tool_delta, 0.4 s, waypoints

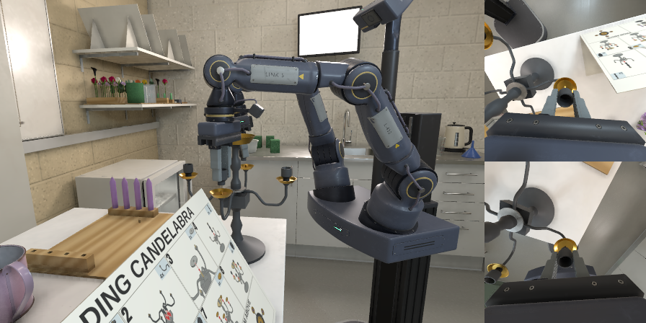R 2 159 913, 17 98 4, -28 0 96, 28. L -50 160 635, 0 100 0, -47 0 -88, 28. Base. Camera 1330, 0 20 98, 100 1 0

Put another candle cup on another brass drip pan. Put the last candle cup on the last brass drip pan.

R494501507499500500473 L497499508501500500472 B500501500
